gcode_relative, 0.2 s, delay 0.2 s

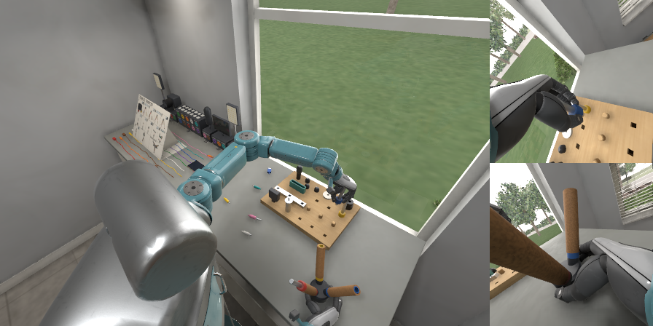R 458 156 17, -3 93 -37, 100 3 0, 60, tips 15 9 124, 24 85 126, 7 84 125. L 551 436 167, -9 3 -100, -97 -23 8, 19, tips 15 -30 124, 24 -63 125, 7 -64 125. Base. Camera 286 -167 863, -11 75 -65, 99 9 -6

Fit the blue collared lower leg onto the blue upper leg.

T1 G91 G1 X0.0 Y0.0 Z0.0 A0.0 B0.0 C0.0 S45.0
T2 G91 G1 X1.5 Y-47.2 Z18.8 A0.8 B3.1 C-3.9 S4.0
T2 M100 (thumb) -0.9 0.1 0.1
